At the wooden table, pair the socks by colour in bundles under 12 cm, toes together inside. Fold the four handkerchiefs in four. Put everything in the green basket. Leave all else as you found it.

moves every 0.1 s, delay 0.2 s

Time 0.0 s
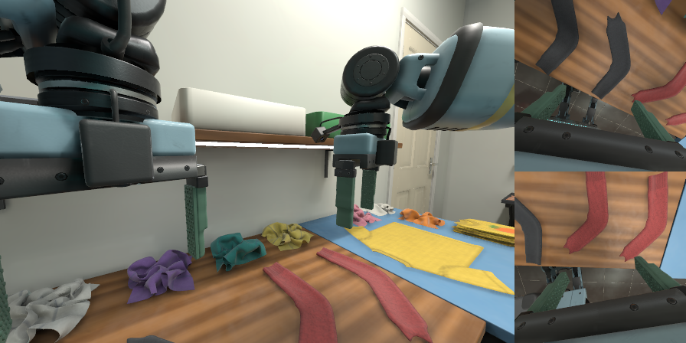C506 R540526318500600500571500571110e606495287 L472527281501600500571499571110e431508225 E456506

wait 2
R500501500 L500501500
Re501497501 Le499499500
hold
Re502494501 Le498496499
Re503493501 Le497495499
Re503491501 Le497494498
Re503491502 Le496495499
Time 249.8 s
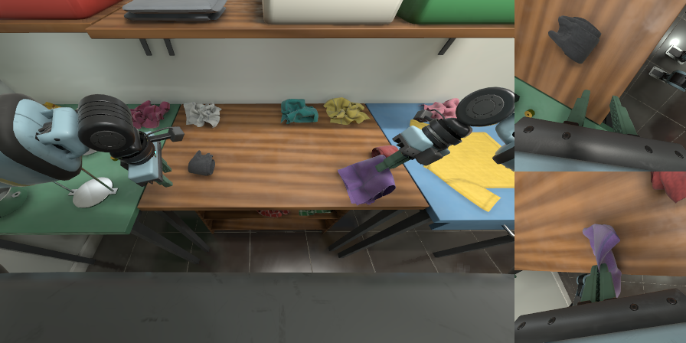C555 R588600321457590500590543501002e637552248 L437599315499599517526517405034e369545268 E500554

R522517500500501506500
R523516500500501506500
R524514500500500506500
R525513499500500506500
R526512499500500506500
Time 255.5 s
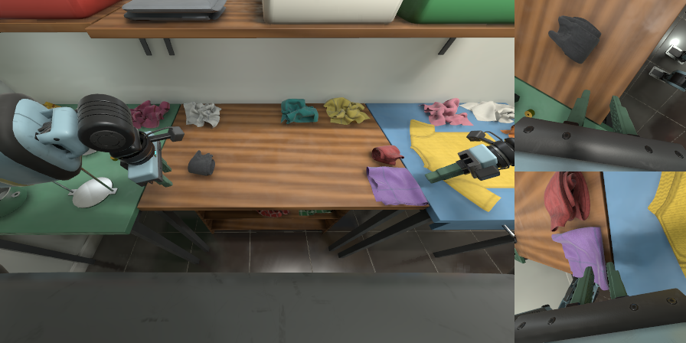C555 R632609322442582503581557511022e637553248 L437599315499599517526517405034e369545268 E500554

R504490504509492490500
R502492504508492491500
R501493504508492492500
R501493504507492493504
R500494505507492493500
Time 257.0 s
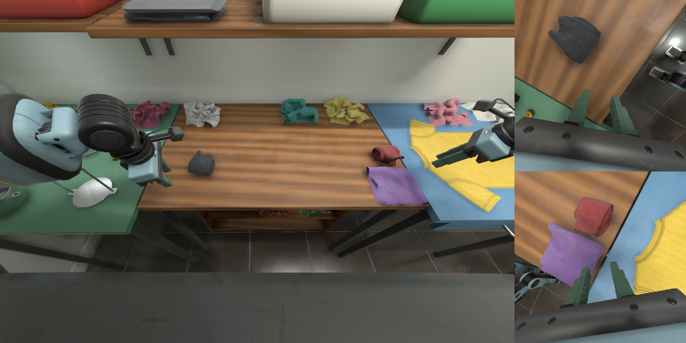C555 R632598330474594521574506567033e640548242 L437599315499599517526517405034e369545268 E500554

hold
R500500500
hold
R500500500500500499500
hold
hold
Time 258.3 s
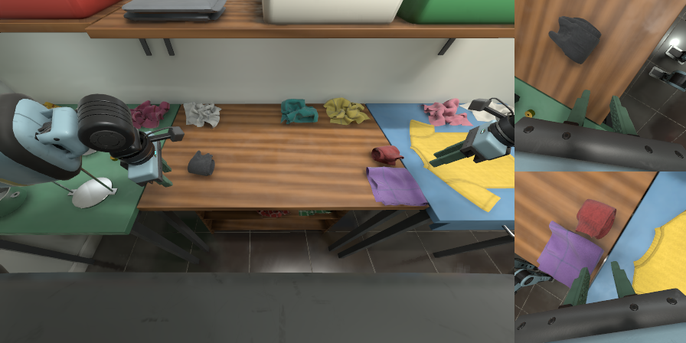C555 R630598331475594521572504569036e640548242 L437599315499599517526517405034e369545268 E500554

R495500498 B502495500
R494500497 B502494500
R494500497 B503494500
R494500497 B503493500
R492500497 B503492500
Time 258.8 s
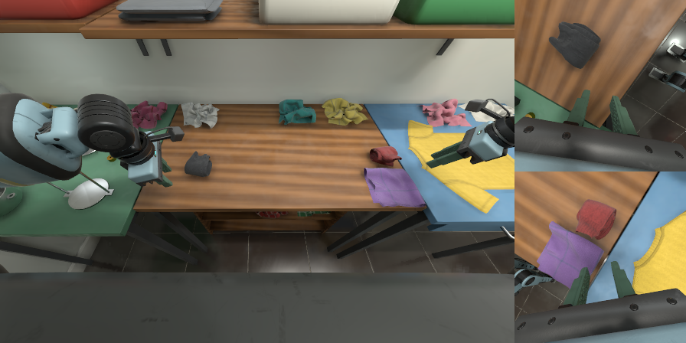C555 R628598330475594521572504569036e641548241 L437599315499599517526517405034e370545268 E500554

R492500497 B503491500
R491500496 B504491500
R490500496 B504490500
R490500496 B504490500
R490500496 B505489500
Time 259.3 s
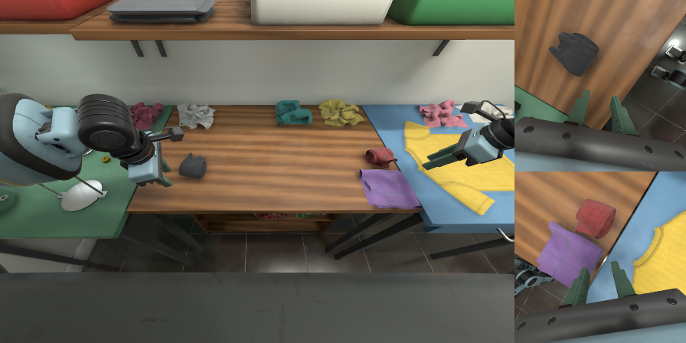C555 R623598328475595521572504569036e642547239 L437599315499599517526517405034e370545268 E500554

R489500495 B505488500
R488500495 B505488500
R488500495500500501500e501496497 B505488500
R487500495e501495498 B505487500
R486500495 B505487500
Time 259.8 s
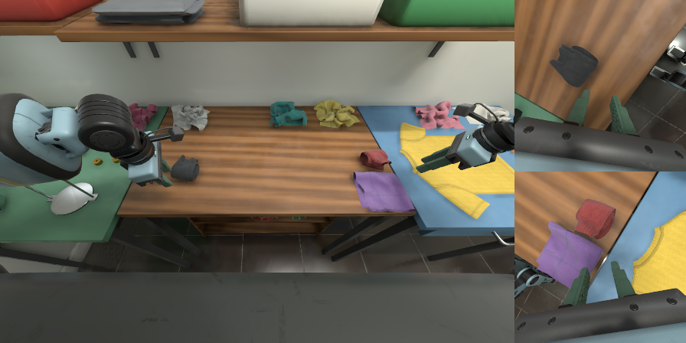C555 R617598325475595521572504569036e642546237 L437599315499599517526517405034e370545268 E500554

R487500494 B506486500
R486499494 B506486500
R486500494 B506485501
R485500494 B506485501
R485500494 B506485500
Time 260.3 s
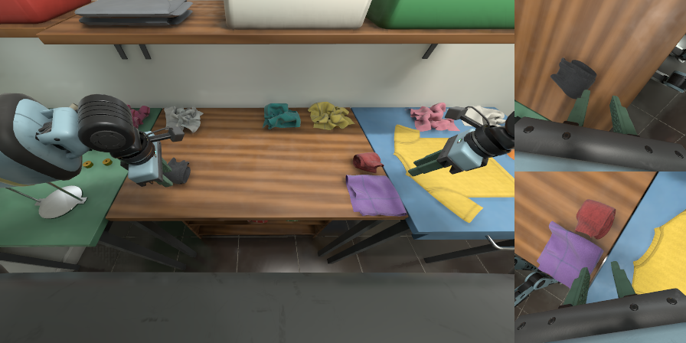C555 R609598322475594521572504569036e643545236 L437599315499599517526517405034e370545268 E500554

R485500494 B506485500
R485500494 B507484500
R484500494 B507484500
R485501494 B506484500
R484500493 B506484500
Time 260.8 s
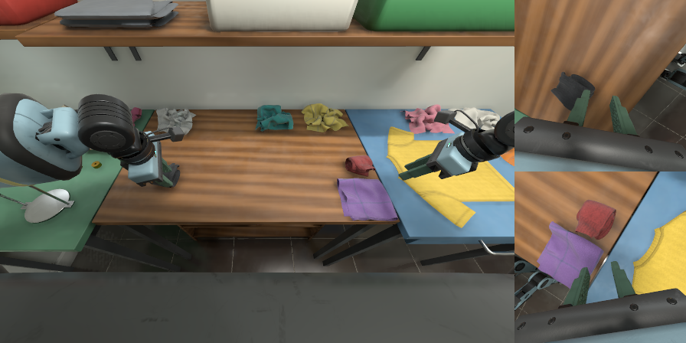C555 R601598319475594521572504569036e643545235 L437599315499599517526517405034e370545269 E500554

R484500493 B507485500
R484500493 B507485500
R484500494 B506484500
R485500494 B506484500
R485500493 B507484500
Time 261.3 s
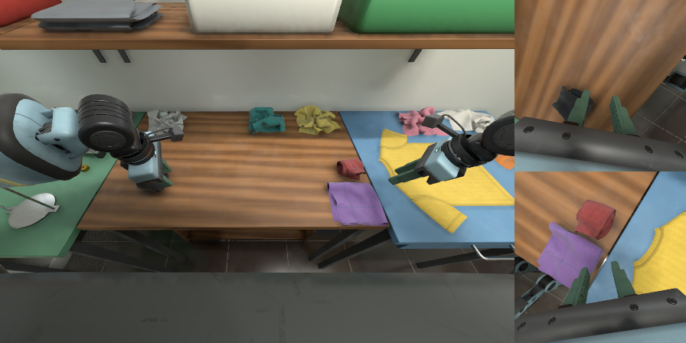C555 R593598315475594521572504569036e643546235 L437599315499599517526517405034e370545268 E500554

R485500494 B507484500
R484500495 B506484500
R485500494 B506485500
R486499493 B506486500
R486500494 B506486500
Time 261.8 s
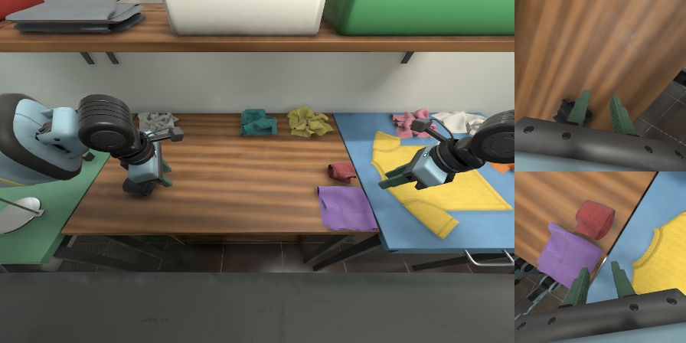C555 R584598312475594521572504569036e643547237 L437599315499599517526517405034e370545268 E500554

R485500494 B506486500
R487500494 B506486500
R487500495 B505487500
R487500495 B505487500
R487500495 B505487500
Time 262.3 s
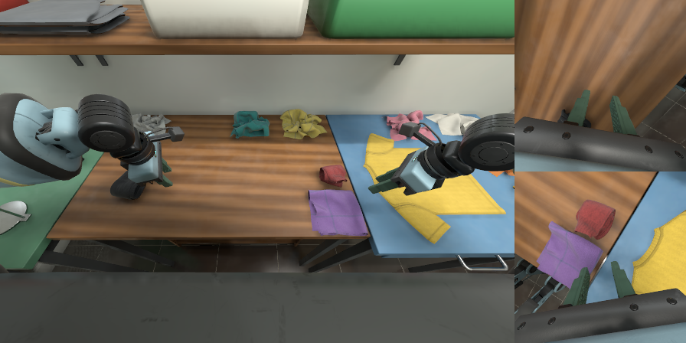C555 R577598308475594521572504569036e642548239 L437599315499599517526517405034e370545268 E500554

R489500495 B505488500
R489500495 B505489500
R489500496 B504489500
R489500496e499499505 B504490501
R491500496 B504491501
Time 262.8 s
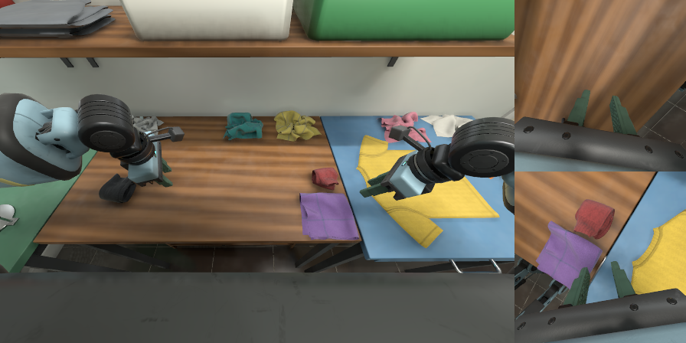C555 R570598306475594521572504569036e641550242 L437599315499599517527517405034e370545268 E500554

R491499497 B504491500
R492500497 B503492500
R493500497 B503492500
R493500497 B503493500
R494500497 B503494500
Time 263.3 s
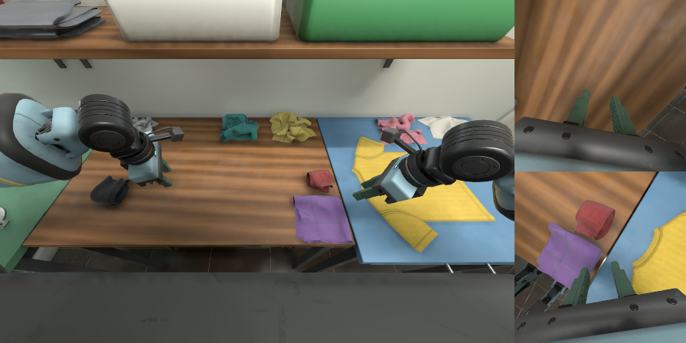C555 R565598304475594521572504569036e640550244 L437599315499599517526517405034e370545268 E500554

R494500498 B502495500
R495500498 B502495500
R496500498 B502496500
R498500499 B501497500
R498500499 B501498500
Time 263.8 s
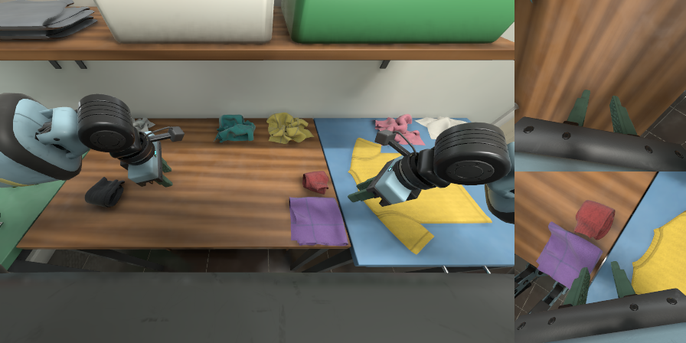C555 R562598302475594521572504569036e639551246 L437599315499599517526517405034e369545268 E500554

B501498500
R499500500
R499500500
B500499500
R498500499
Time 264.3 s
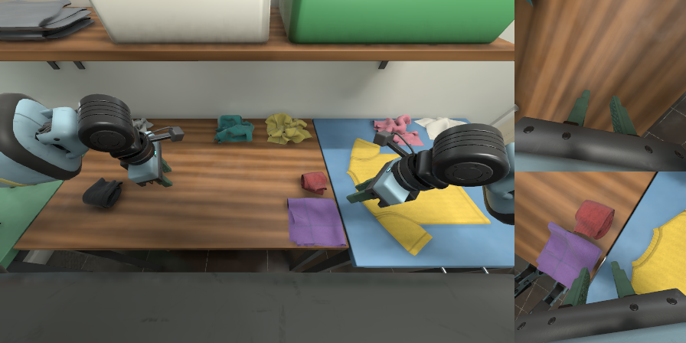C555 R561598302475594521572504569036e638551246 L437599315499599517526517405034e369545268 E500554

R497500499 B501498500
R496500499 B502496500
R496500499 B502495500
R496500498 B502495500
R495500497 B502495500
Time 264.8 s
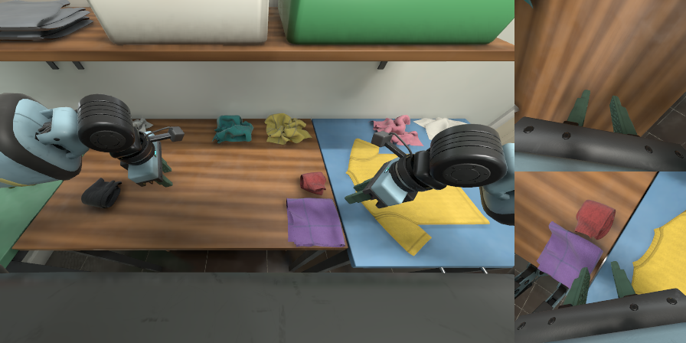C555 R560598301475595521572504569036e638552248 L437599315500599517526517405034e370545268 E500554

R493500497 B502494500
R493500497 B503493500
R493500497 B503492500
R492500497 B503492500
R491500497 B504491500
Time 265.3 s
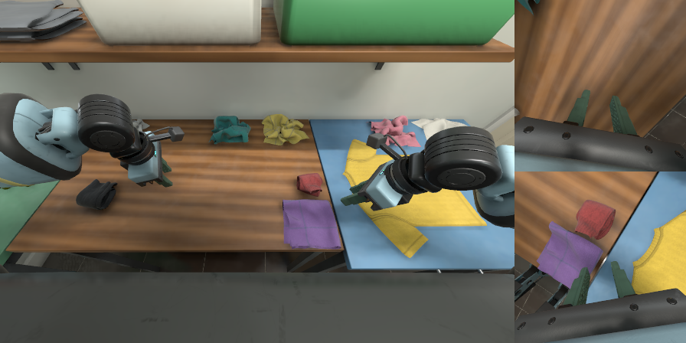C555 R557598300475594521572504569036e637553250 L437599315499599517526517405034e370545268 E500554

R491500496 B504491500
R491501497 B504491500
R491500496 B504491500
R490500495 B504490500
R491500496 B504490500
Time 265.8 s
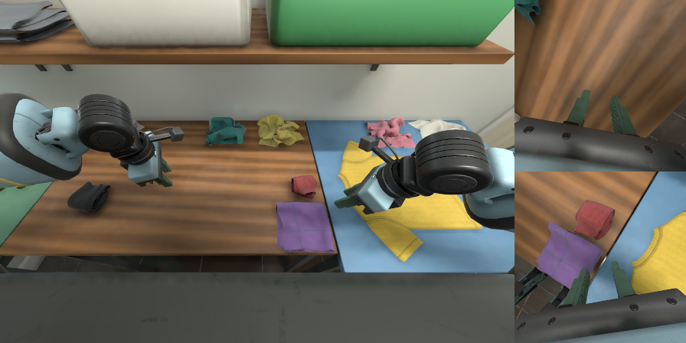C555 R552598298475594521572504569036e635555254 L437599315499599517526517405034e370545268 E500554

R491500496 B504490500
R490500496 B504490500
R490500496 B504491500
R491500496 B504491500
R491500496 B504491500
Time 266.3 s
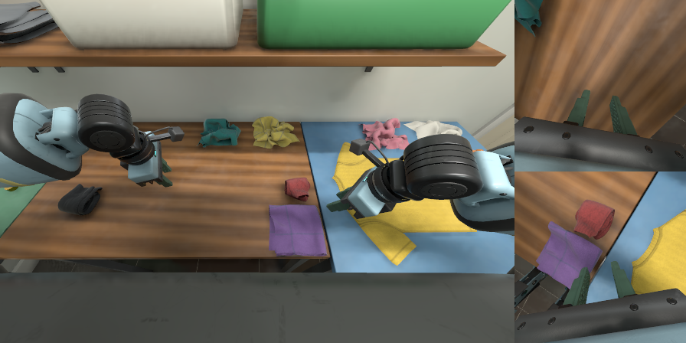C555 R546598296475594521572504569036e632557258 L437599315499599517526517405034e370545268 E500554

R491500497 B503491500
R491500497 B503491500
R492500496 B503492500
R493500497 B503493500
R493500498 B503493500
